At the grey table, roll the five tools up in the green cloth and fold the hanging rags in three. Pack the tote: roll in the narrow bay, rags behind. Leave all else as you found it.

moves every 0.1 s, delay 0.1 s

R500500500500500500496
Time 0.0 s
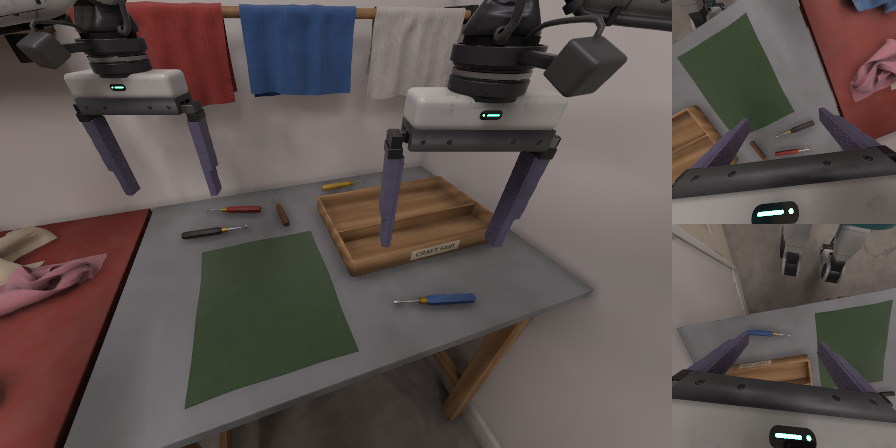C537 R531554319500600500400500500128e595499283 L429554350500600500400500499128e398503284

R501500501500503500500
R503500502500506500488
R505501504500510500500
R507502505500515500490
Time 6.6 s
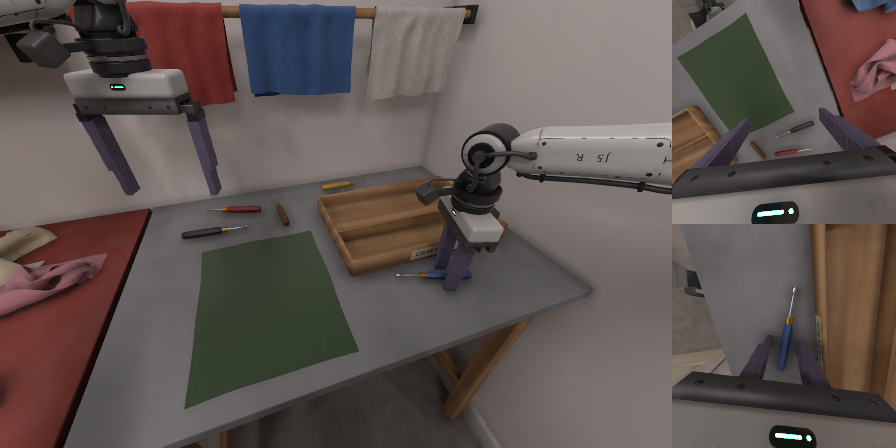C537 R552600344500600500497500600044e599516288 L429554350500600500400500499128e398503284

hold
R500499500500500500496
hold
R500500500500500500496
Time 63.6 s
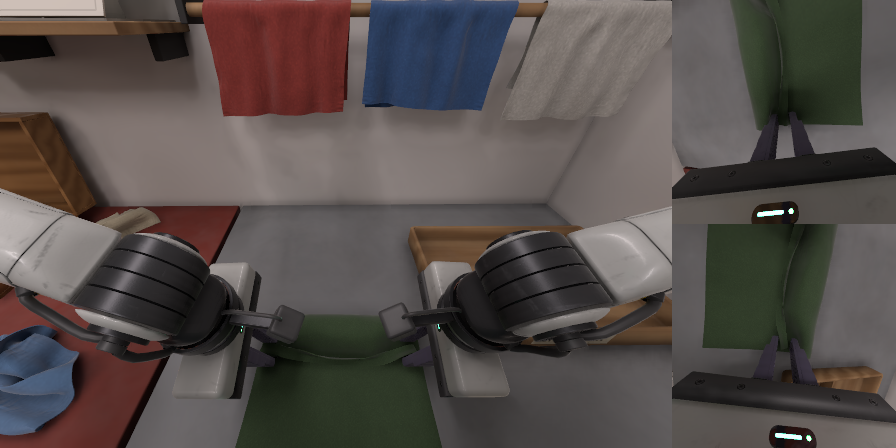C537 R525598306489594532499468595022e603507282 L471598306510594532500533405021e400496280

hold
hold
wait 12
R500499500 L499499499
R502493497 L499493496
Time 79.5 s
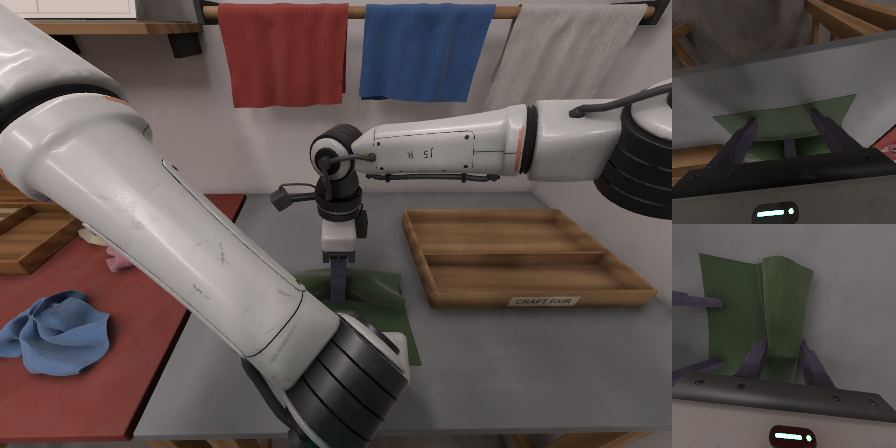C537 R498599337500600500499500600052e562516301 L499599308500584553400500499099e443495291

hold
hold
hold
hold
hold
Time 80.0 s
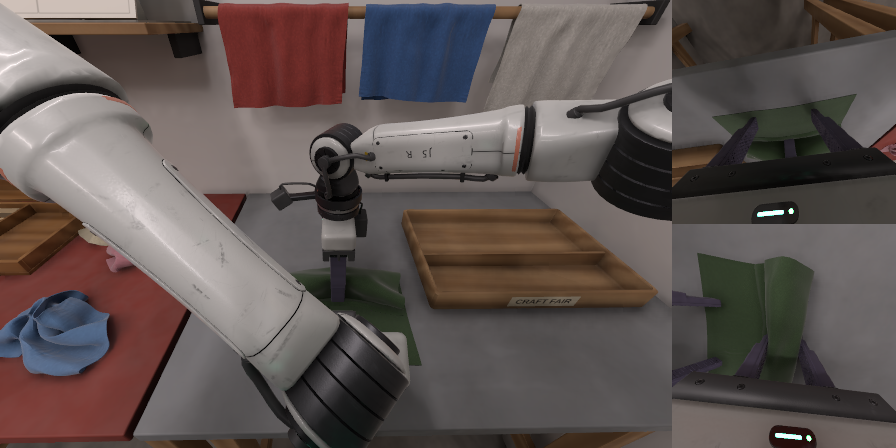C537 R498599338500600500499500600052e562516301 L499599308500584553400500499099e443495291

R500500502
R501500504
R500500504
R500500504
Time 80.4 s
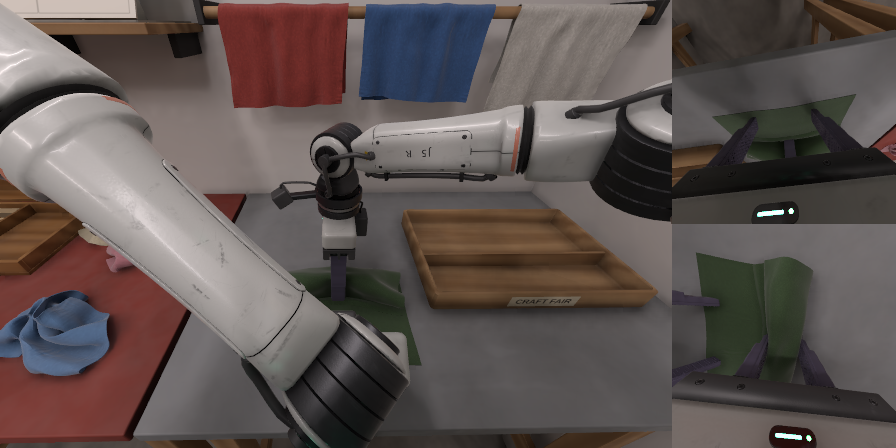C537 R499599339500600500499500600052e562516301 L499599308500584554400500499099e443495291

R500501504
R500501504
R500500504
R500500504
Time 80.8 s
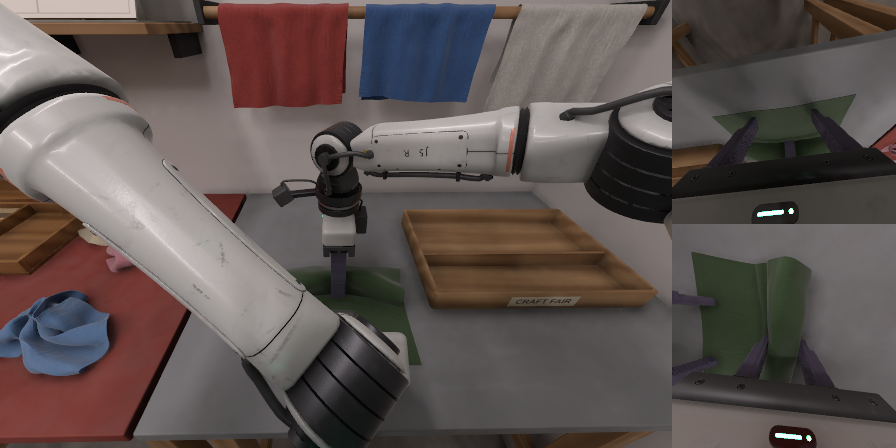C537 R498599340500600500499500600052e561517301 L499599308500584554400500499099e443495291

hold
R500501502501501500500
hold
R500500501500500500500
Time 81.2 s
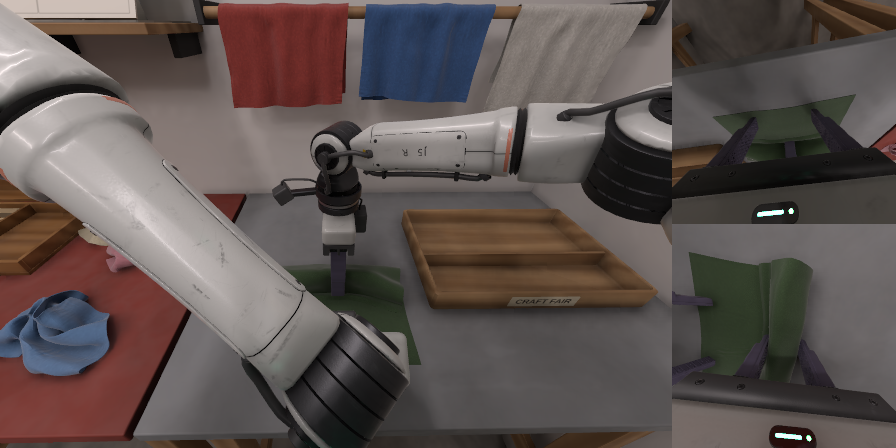C537 R498599341500600500500500600052e560517301 L499599308500584554400500499099e443495291

hold
hold
hold
hold
R500500502
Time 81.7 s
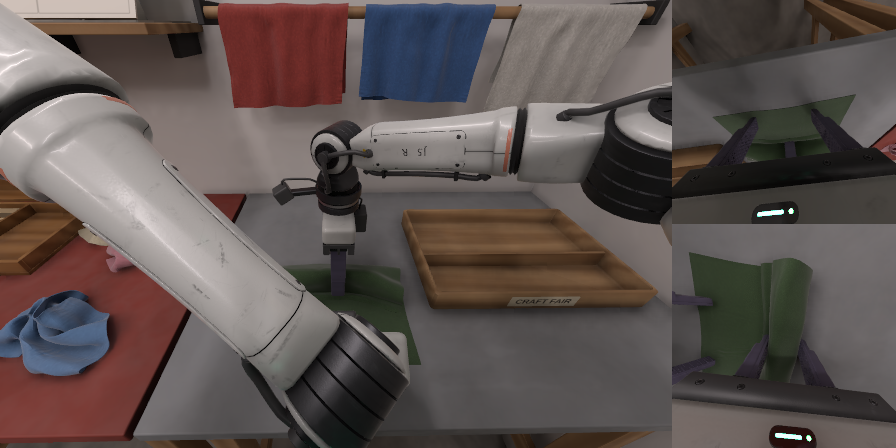C537 R498599341500600500500500600052e560517301 L499599308500584554400500499099e443495291

R500500504
R500501504
R500501504
R500501505501500500500
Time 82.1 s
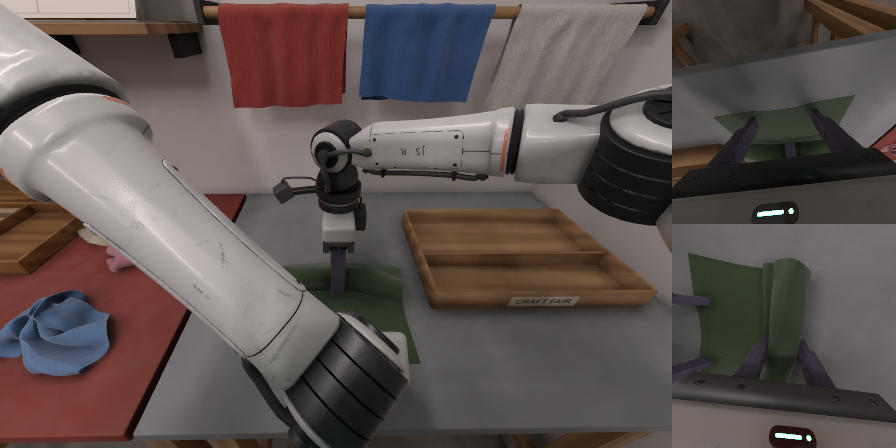C537 R498599342500600499500501600052e560518301 L499599308500584554400500499099e443495291

R500501505
hold
R501500503
hold
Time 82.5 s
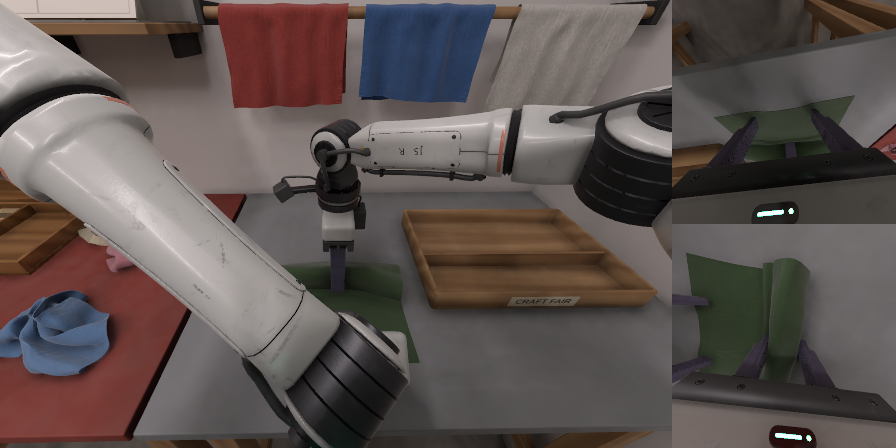C537 R498599343500600500499500600052e559518302 L499599308500584554400500499099e443495291

hold
hold
L499494494
L496484490498500500497
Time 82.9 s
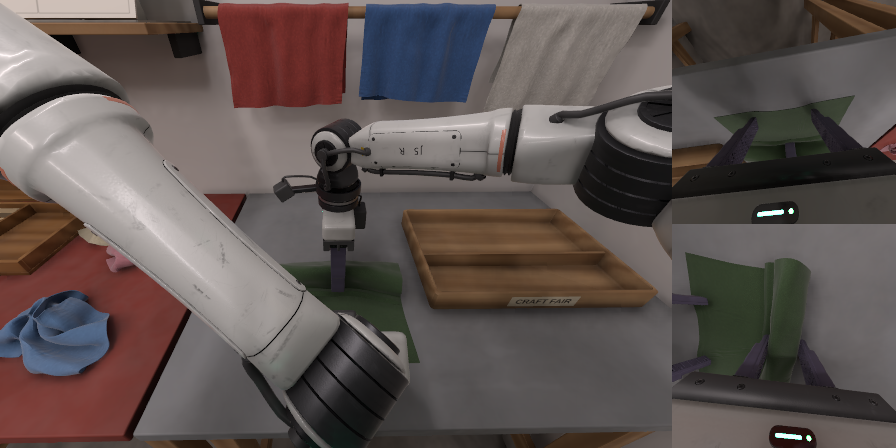C537 R498599343500600500499500600052e559518302 L499598308500584554400500499099e443495291

L487474493498498498496
L477471496497495496493
L468475499496492494500
L462481501496489492493e441495483
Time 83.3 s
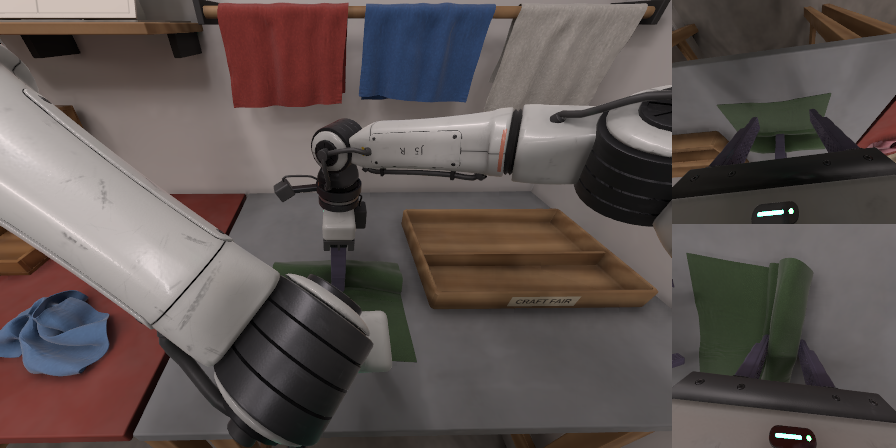C537 R498599344500600500500500600052e559518301 L491587305501586550400505494092e432490287

L459485502497487491500e440500479
L458487502497487491493e440506476
L458487503497486491500e441510472
L459486504498486491493
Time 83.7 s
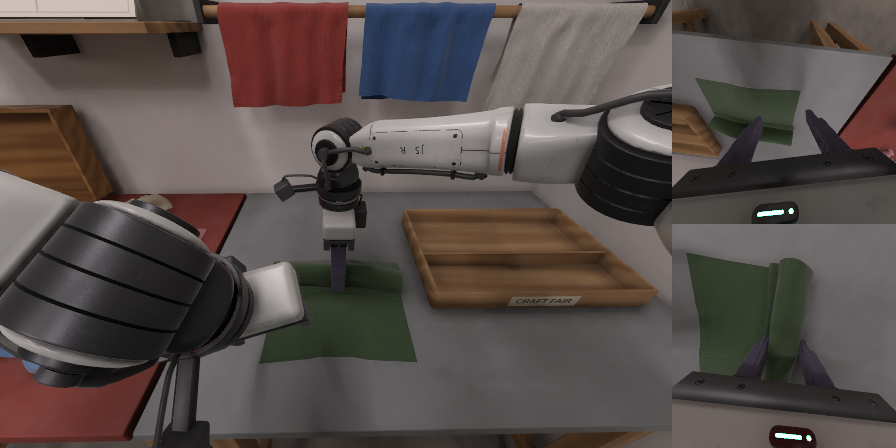C537 R498599344500600500500500600052e559518301 L473581306505589546405518475080e405490278

R500501500 L459486506499486492500
R500501500500500500509 L460486508499485492493
R500501498 L460486511499485492500
R500500496500500500519 L461486515499485492493
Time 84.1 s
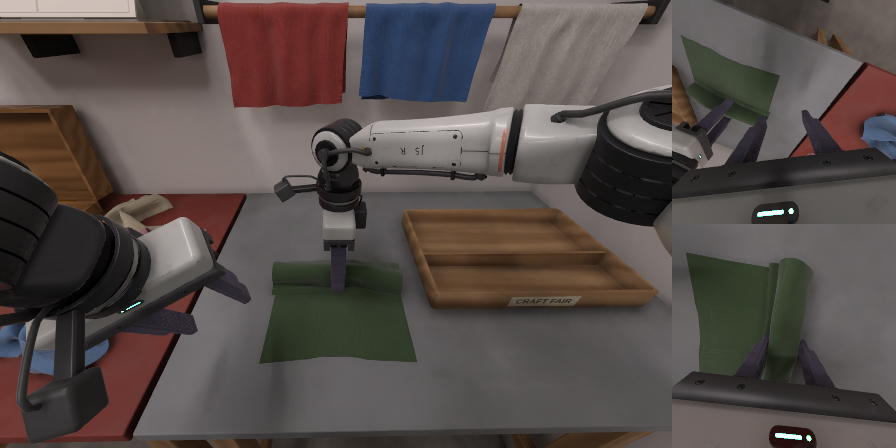C537 R498599343500600500500500600053e560518301 L453573309507589546417531453066e376502259

R500500496 L462488517499485492500e474525470
R500500496500500500509e500495499 L463488519499485492493e480522474
R500500495 L467490518499487493500
R500500496 L471492516499489495493
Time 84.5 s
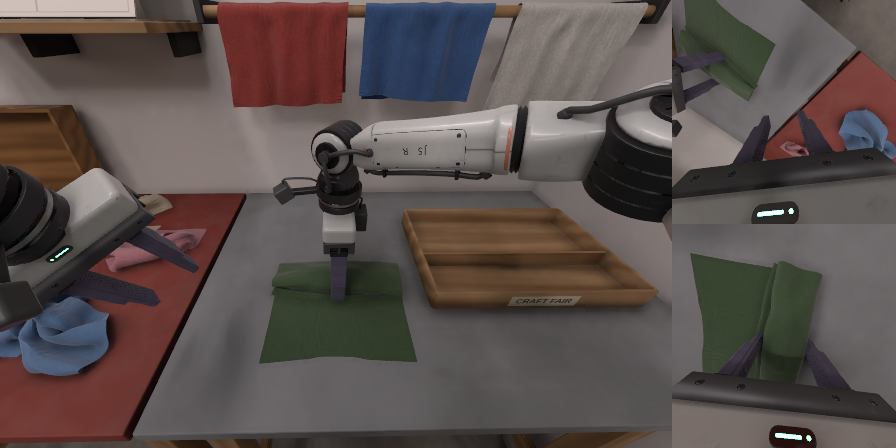C537 R498599342500600501500499600080e560517301 L439569316509588546432539438052e368511249

R500500497 L478494513499491496500
R500497499501500500500 L485496509500493497495
R500495499502500500500 L492498505500496499500
R500494499502500500500
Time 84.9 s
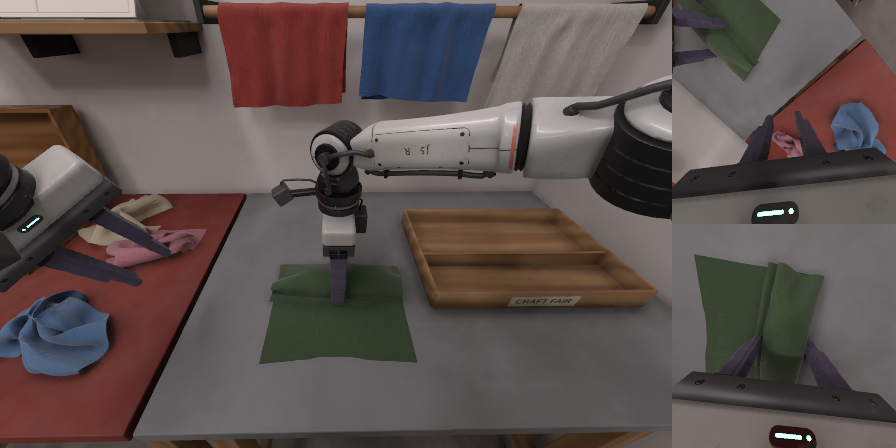C537 R498598340500600502500498600080e561515301 L430566321509589546443542429040e365517245

R500494499502500500500
R500495499502500500500
R500495498502500500500
R500495497503500500500
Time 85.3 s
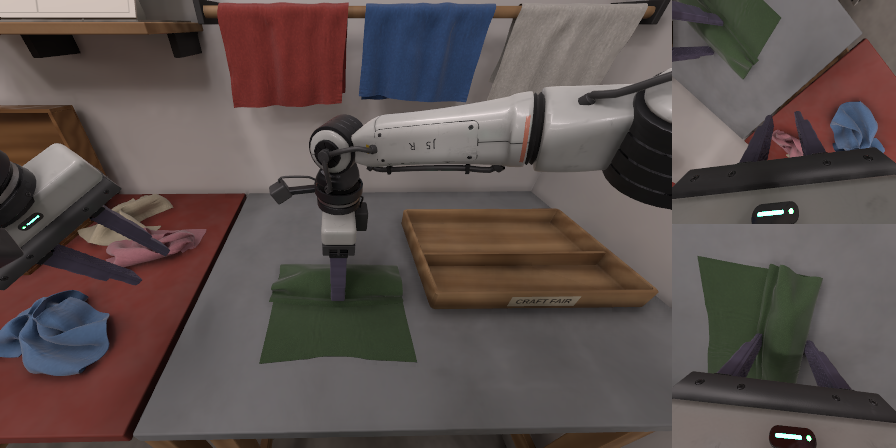C537 R498596340500600505500495600080e562513300 L430566321508589546443542429040e365516245

R500495496503500500500
R500496496502500500500
R500497496502500500500
R500498495502500500500
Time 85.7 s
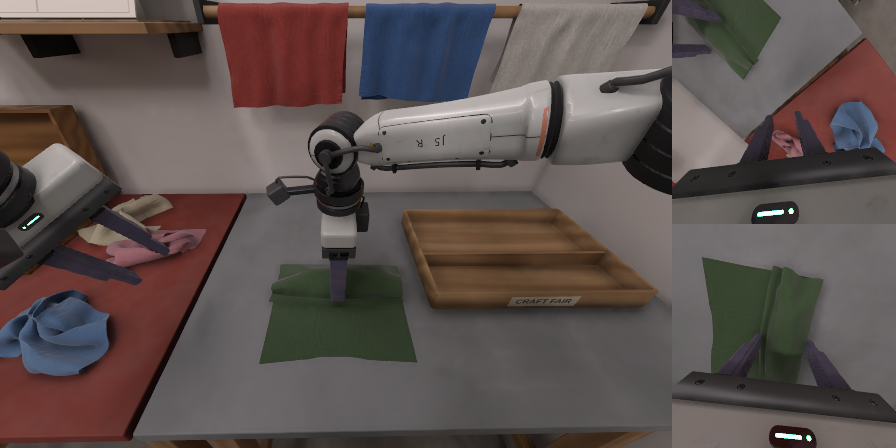C537 R498594338500600509500491600080e564510299 L430566321508589546443542429040e365516245

R501498494502500500500
R501499495502500500500
R500499495
R499499494501500500500
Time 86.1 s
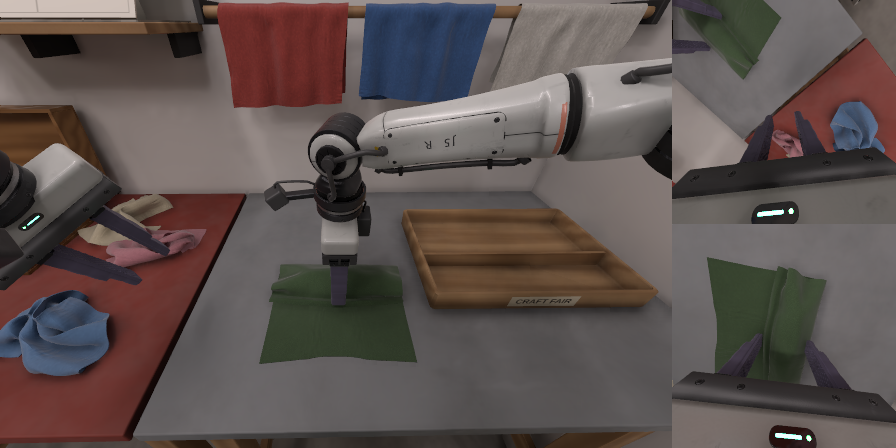C537 R499593336500599512500488599080e565509298 L430566321508589546443542429040e365516245

R500500494501500500500
R500500494501500500500
R500500494501500500500
R500499494
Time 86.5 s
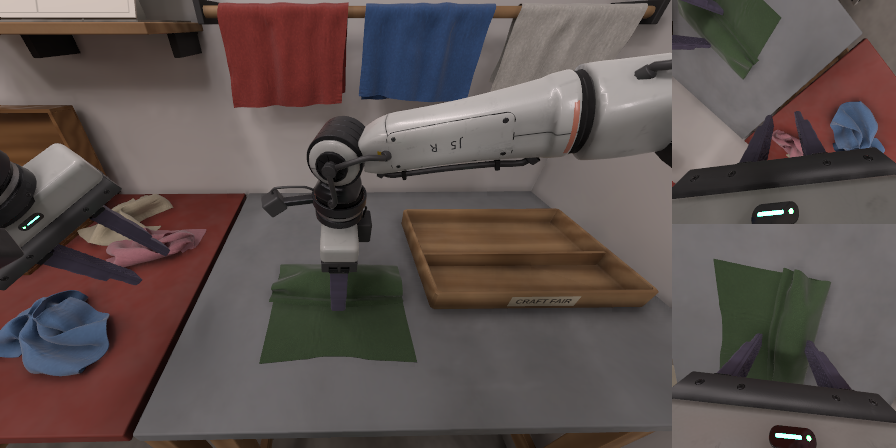C537 R498593333500599514500486599080e566507297 L430566321508589546443542429040e365516245

R500500495
R500500496
R500500496
R500500497
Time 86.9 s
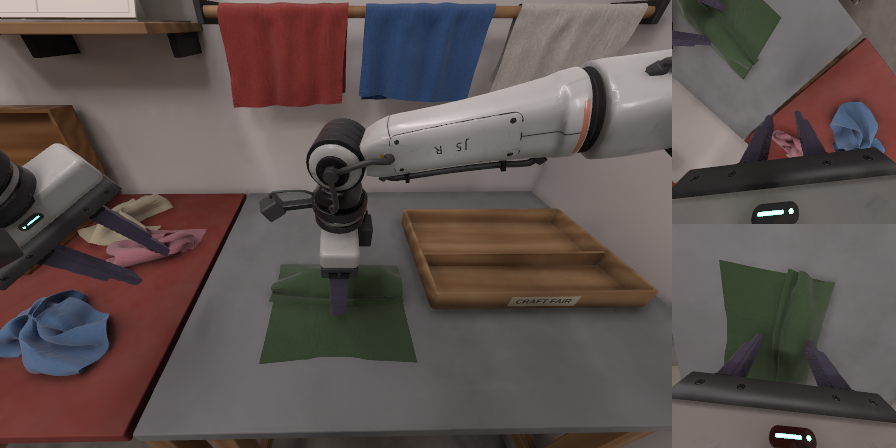C537 R498593331500599514500486599080e567506297 L430566321508589546443542429040e365516245

hold
hold
R500499503500500500506
R500497507498500500517
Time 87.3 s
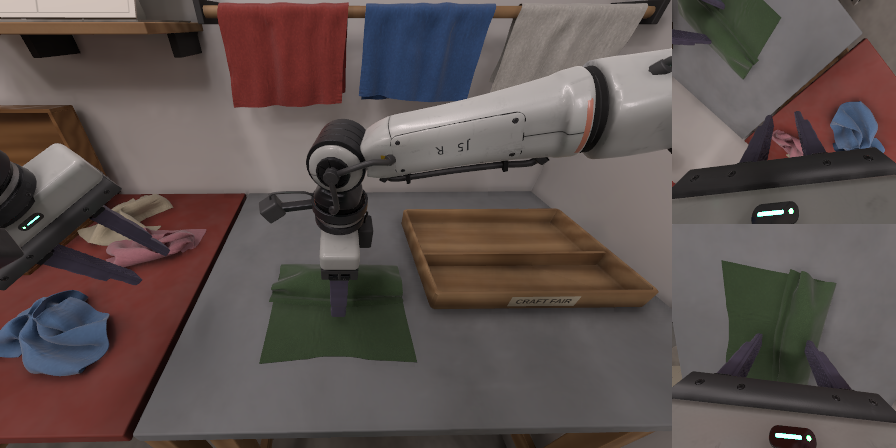C537 R498593331500599514500486599080e567506297 L430566321508589546443542429040e365516245

R500497511497500500500
R500497514496500500525
R499498514495500500500
R500500513494499500500
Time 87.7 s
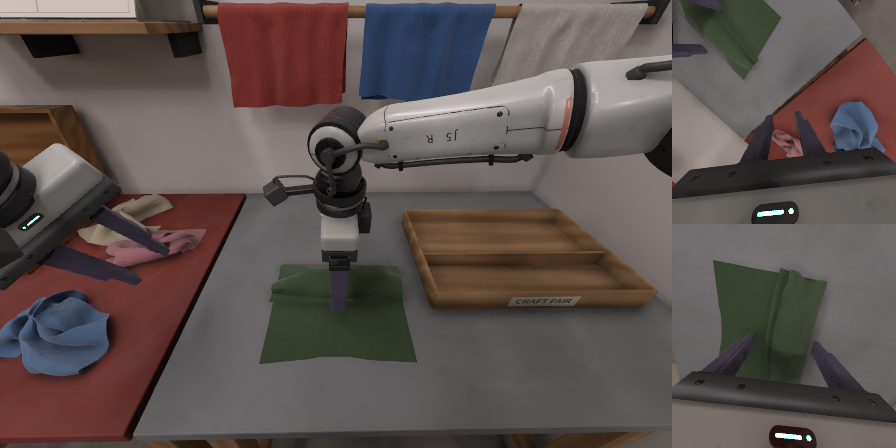C537 R498591336500600509500491600105e565508298 L430566321508589546443542429040e365516245

R500506510495499499500
R500513506497500500500
R500515503498500500500
R500513501
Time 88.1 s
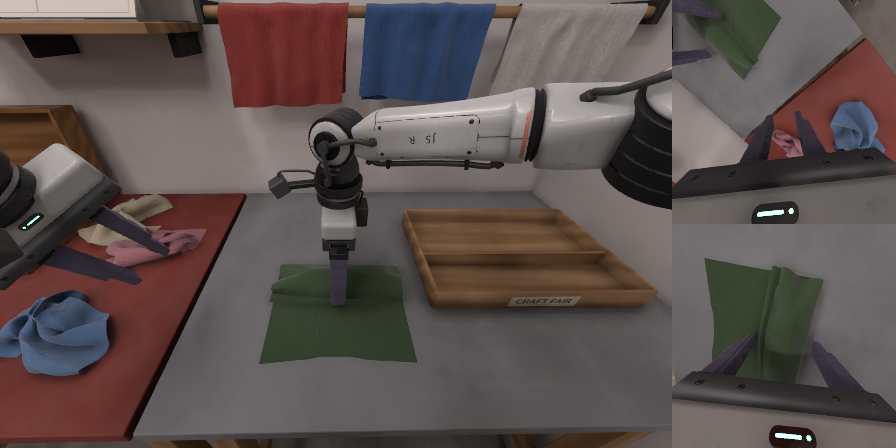C537 R498596340500600501499499600105e561514300 L430566321508589546443542429040e365516245

R500509500499500500500
R500507500
hold
R500501500
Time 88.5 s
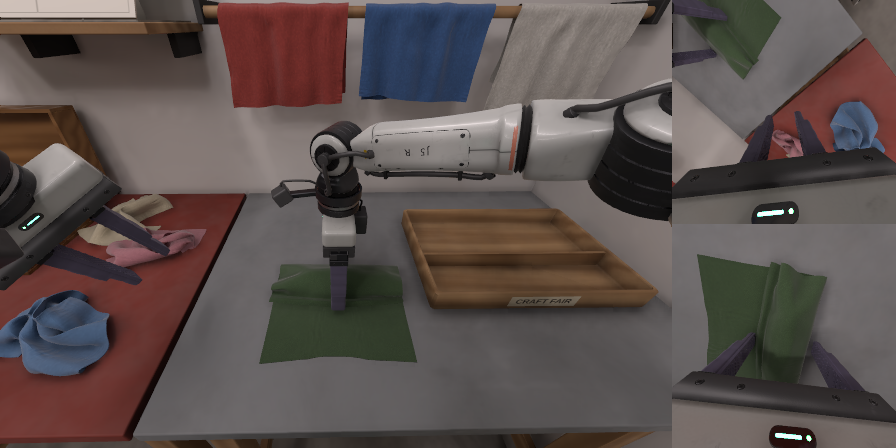C537 R498599340500600500499500600105e561516301 L430566321508589546443542429040e365516245

hold
hold
R500500501500501500497
R500500502500501500496
hold
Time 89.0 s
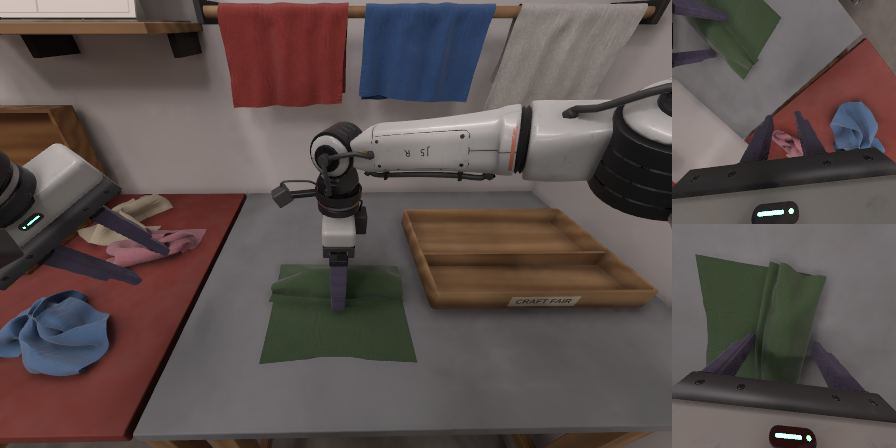C537 R498599340500600501500499600101e561516301 L430566321508589546443542429040e365516245

R500500502499500500497
R500500502
R500500502500500500497
hold
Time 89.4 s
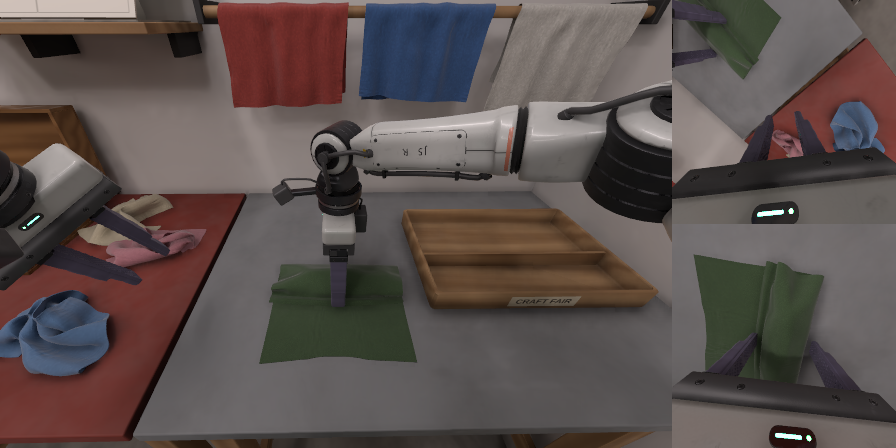C537 R498599341500600500500500600095e560517301 L430566321508589546443542429040e365516245

R500500501500500500497
hold
R500501502500500500497
hold
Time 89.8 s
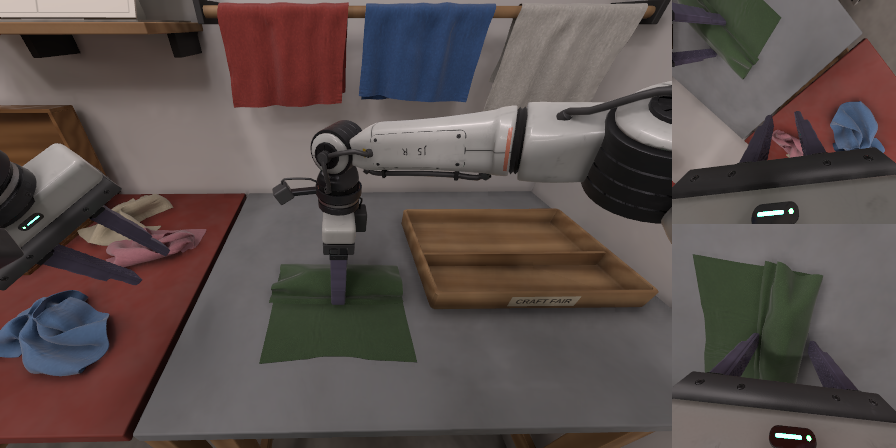C537 R498599341500600500500500600089e560517301 L430566321508589546443542429040e365516245

R500500501500500500497
hold
R500500502500500500497
hold
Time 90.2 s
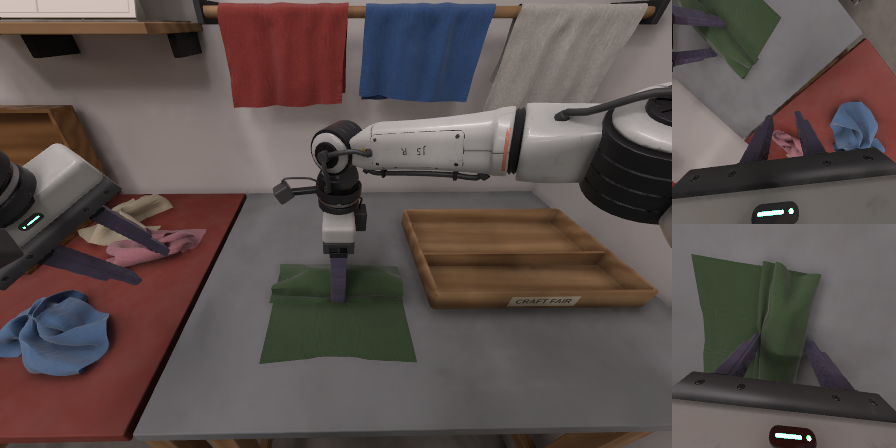C537 R498599342500600500500500600083e560517301 L430566321508589546443542429040e365516245

R500500501500500500497
hold
R500500501501500500497
hold
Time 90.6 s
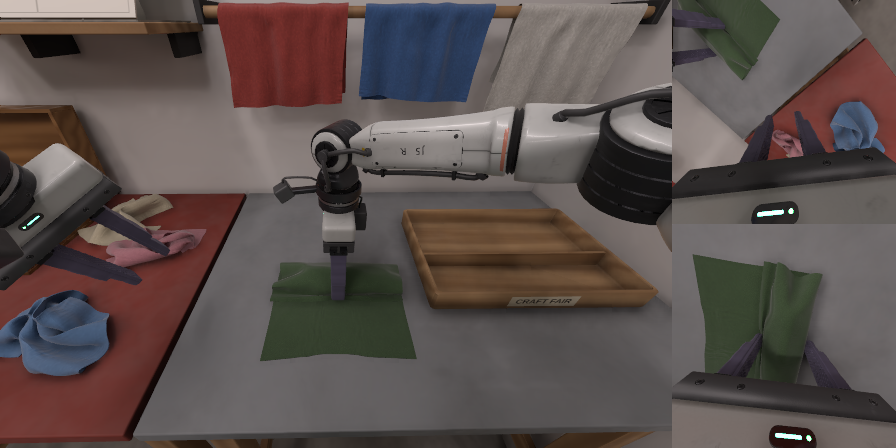C537 R498599342500600500500500600078e560518301 L430566321508589546443542429040e365516245

R500500502500500500497
hold
R499501501500500500497
R500500501
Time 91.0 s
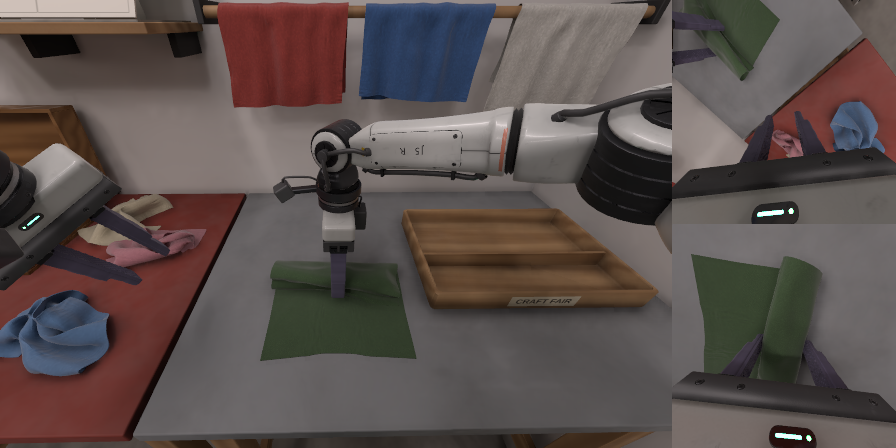C537 R498599343500600500500500600072e559518301 L430566321508589546443542429040e365516245

R500500501500500500497
R500500502
R500500502500500500497
hold
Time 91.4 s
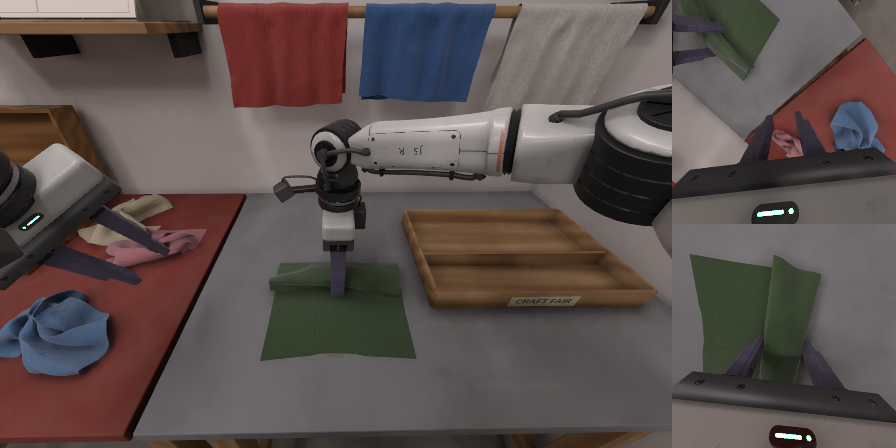C537 R498599343500600500500500600066e559518301 L430566321508589546443542429040e365516245

R500500500500500500497
R500500501
R500500502500500500497
hold
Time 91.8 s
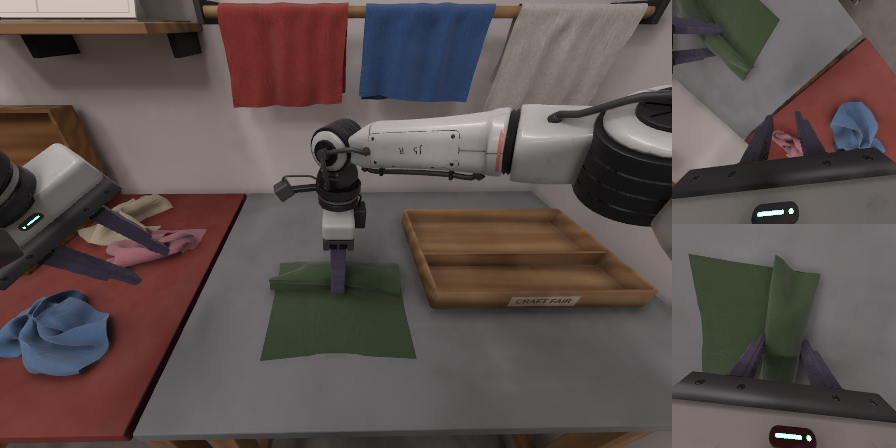C537 R498599344500600500500500600060e559518301 L430566321508589546443542429040e365516245

hold
hold
hold
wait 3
R500500500500500500505
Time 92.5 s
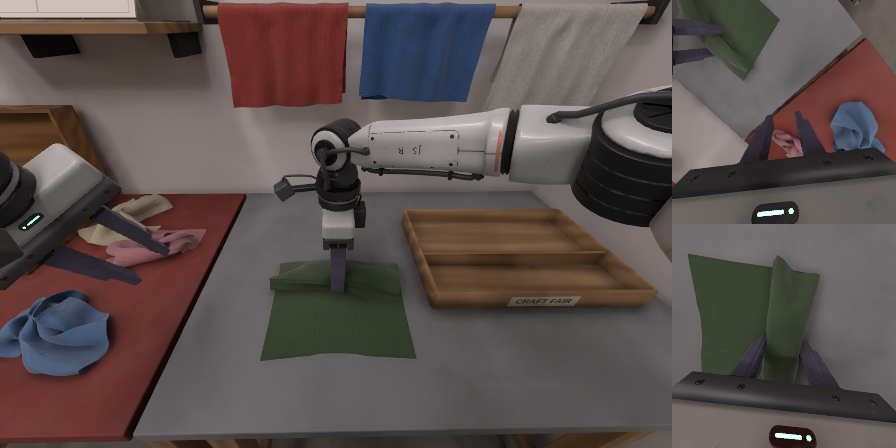C537 R498599344500600500500500600060e559518301 L430566321508589546443542429040e365516245

R500500500500500500510
hold
hold
hold
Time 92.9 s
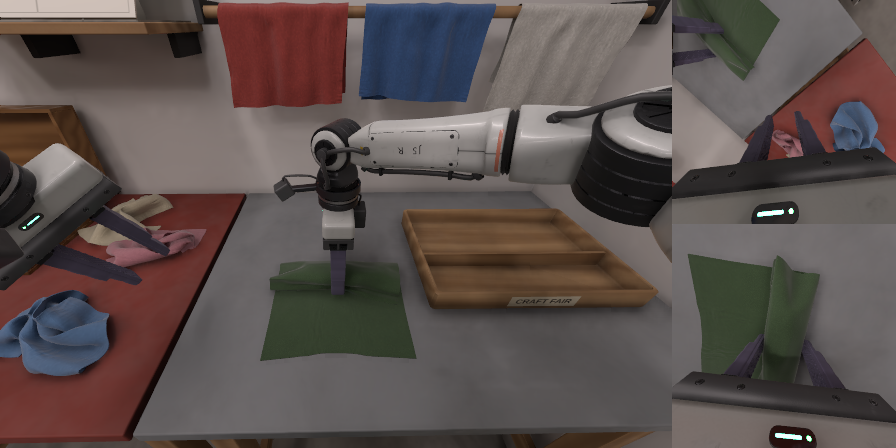C537 R498599344500600500500500600070e559518301 L430566321508589546443542429040e365516245

R500498500500500500504
R500491500
R500482500
R501472499
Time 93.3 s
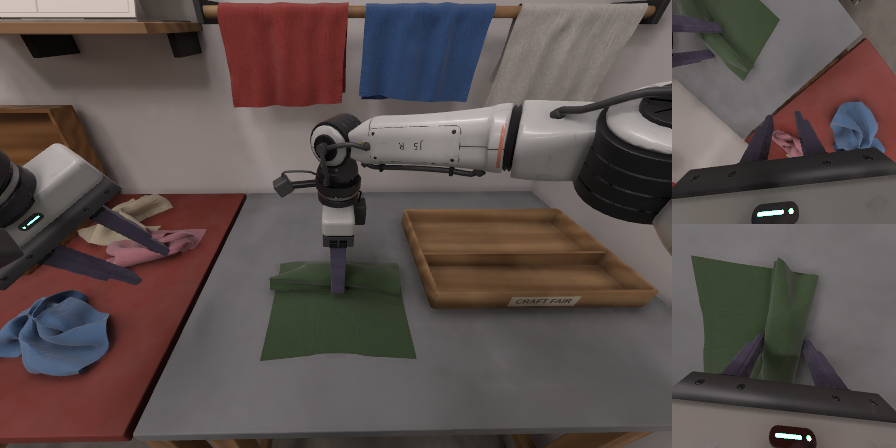C537 R498596344500600500500500600074e559517301 L430566321508589546443542429040e365516245

R504467496500500500497 L500500499500499499497
R511471487500500501500e518480492 L502502496498497498497
R517479477e529479489 L506504492495494497500
R521486472500500502500e534482488 L511507487492490497500
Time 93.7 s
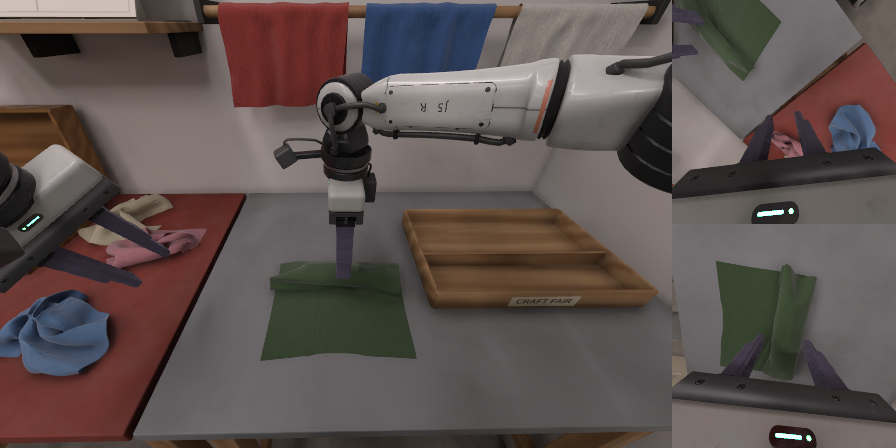C537 R503583338499600501500499600073e566508298 L431567319509590543448541425039e365516246

R522490471499500502500e535488488 L514510483490488496493
R521494469499500501497 L518512481489487495500
R519496467499500501500 L521513480488487496500
R518499466499500501497 L525513478488487497500e516479519
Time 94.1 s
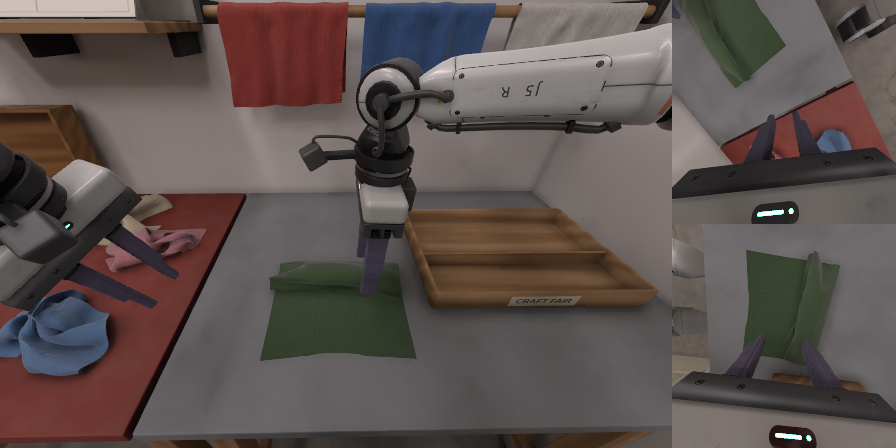C537 R512579325496600501500499600068e582503292 L439572311507595529466530411032e370509252

R517501466 L528514478488487497497e518479520
R516503465499500500497 L531515477489487497500e523481524
R515505465 L535517477489487498500e526482528
R514508465499500501497 L538516478490489498500e531482529
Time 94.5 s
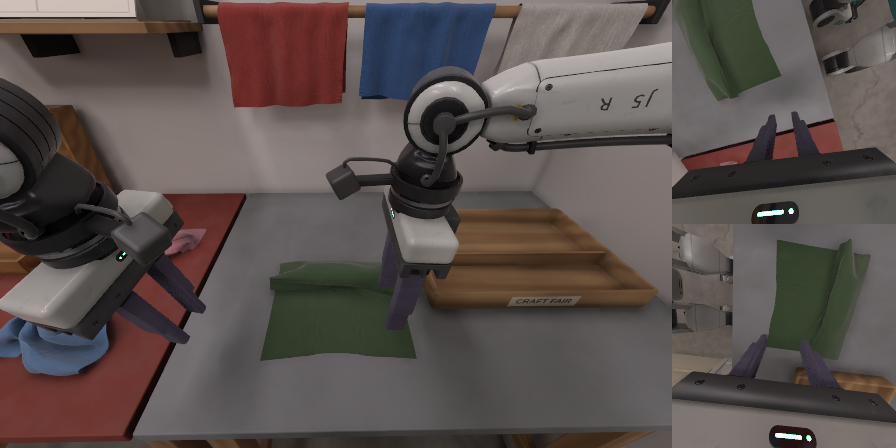C537 R518580311496600501500499600062e590502287 L450578302506599516483517403029e377502260

R512509466 L538515480491491499500
R510510469499500500497 L535513482492492499500
R508510473 L531512485494494499500
R505509480499500500497 L524509490496496499500
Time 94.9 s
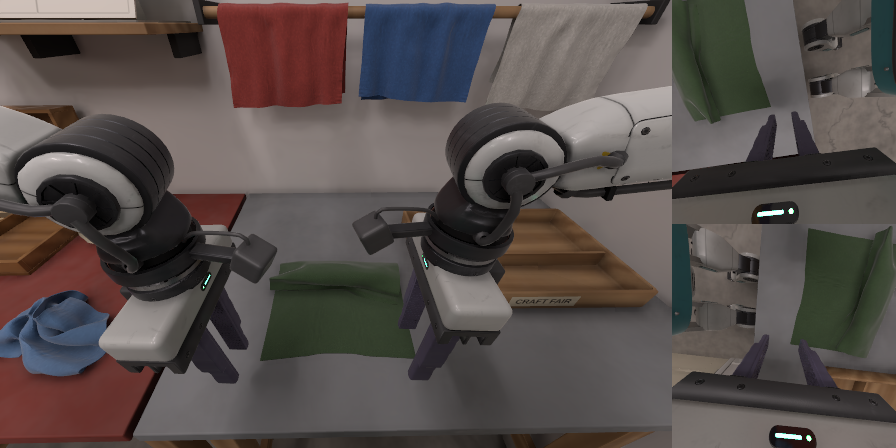C537 R523584297495600501500499600056e598502282 L466585294505600504497504400029e391495273

R503507486 L517506493497497500500
R501504492500500500497 L509503496
hold
R500500500500499500497 L500500500500500499500
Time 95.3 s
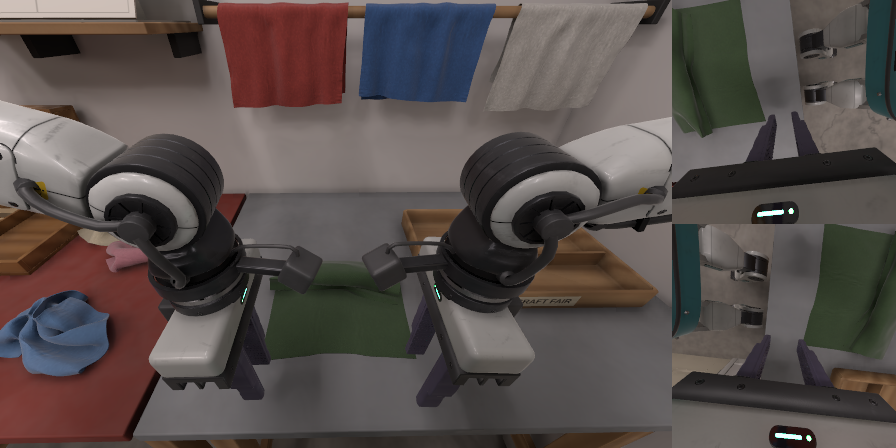C537 R524587292495600501500499600050e600503281 L473587291505600500501500400029e400494279

hold
R500500500499500500497 L500500500
hold
R500500500500500500497
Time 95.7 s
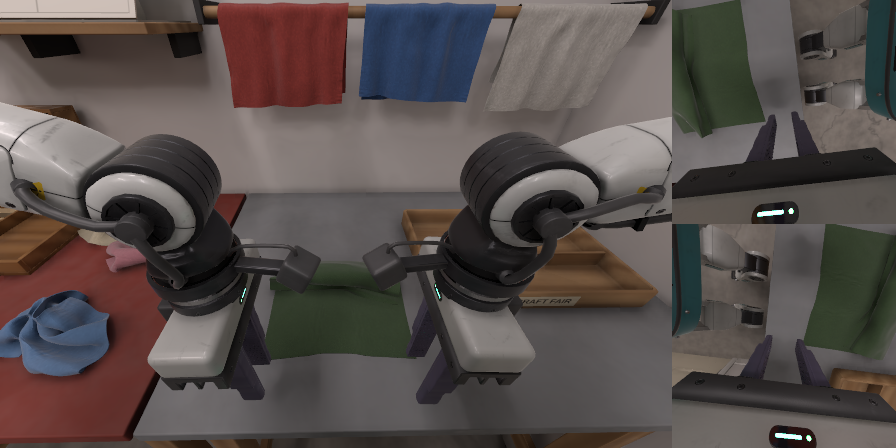C537 R524587292495600500499500600044e600503281 L473587291506600500501500400029e399494278

B501500500
R500500500500500500497 B509500500
B523500500
R500500502500500500497 B535500500
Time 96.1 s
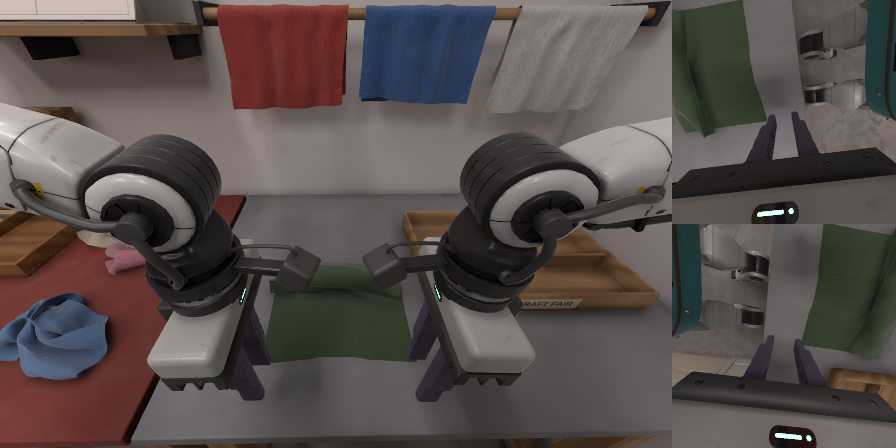C536 R524587292495600500499500600038e600503281 L473587291506600501501501400029e399495278

B539500500
R500500500500500500497 B532500500
B516500500
R500500499500500500497
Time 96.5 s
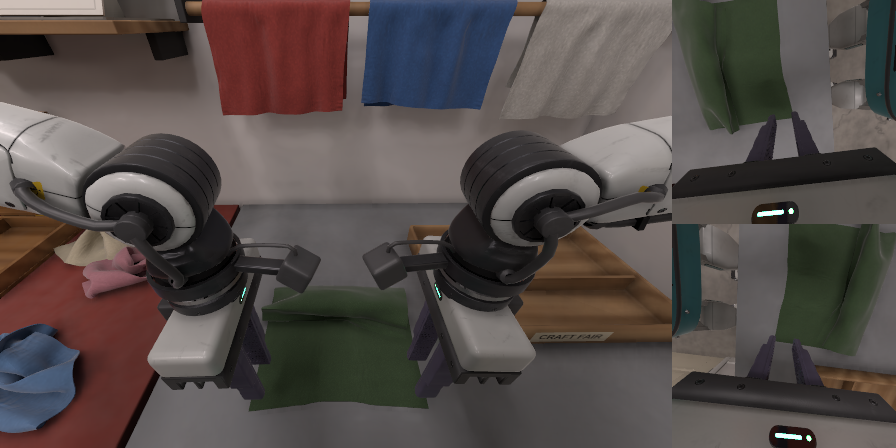C537 R524587292495600500499500600032e600503279 L473587291506600500501500400029e399494277

R500499498
hold
hold
hold
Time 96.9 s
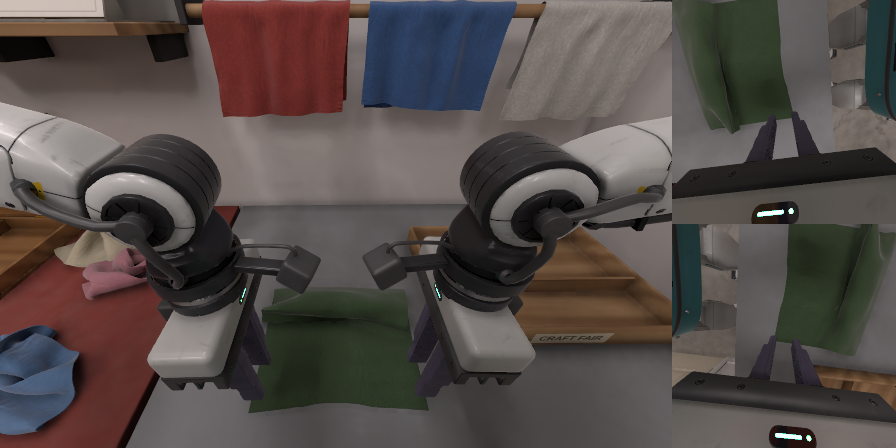C537 R524587292495600500499500600029e600503281 L473587291506600500501500400029e399494278

R500507500 L500507500
R500515500 L500515500
R500518500 L499518500500500501500
R500517500500500499500 L499517500
